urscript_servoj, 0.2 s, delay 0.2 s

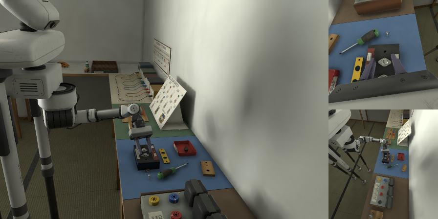R joints -106 63 90 118 74 80 63, 589 142 66, 22 -68 -70, -95 -30 -1, 44. Torso joints 663. Base. Camera 491 -907 709, 16 92 -37, 99 -14 7
servoj([-1.8552, 1.1081, 1.5761, 2.0636, 1.2916, 1.3922, 1.0952])
rq_move(152)
set_torso([0.663])
set_base([0.000, 0.000, 0.0000])

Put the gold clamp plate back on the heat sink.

servoj([-1.7414, 1.1816, 1.4737, 1.9607, 1.2152, 1.4512, 1.1196])
